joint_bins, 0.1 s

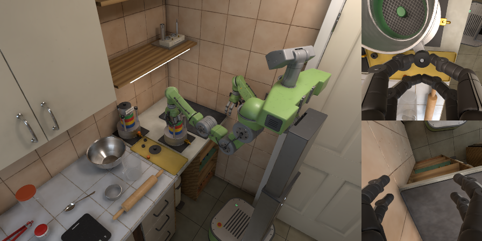R joints 15 -29 93 52 113 156 13, 445 -295 190, 0 0 -100, 8 100 0, 105, tips 19 -61 146, 18 61 146, -18 61 147, -18 -61 147. L joints 0 26 57 32 117 152 129, 620 194 232, -1 0 -100, -98 -20 0, 19, tips 20 17 145, 18 -18 145, -18 -4 140, -18 5 141. Torso joints 835. Base. Camera -243 982 1221, 54 -55 -63, -71 -70 0

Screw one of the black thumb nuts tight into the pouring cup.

128 129 125 131 127 129 127 214 128 128 128 128 128 128 128 128 128 128 128 128 128 129 130 121 133 121 118 9 128 130 129 128 125 131 128 126 130 128 130 130 129 128 128 128
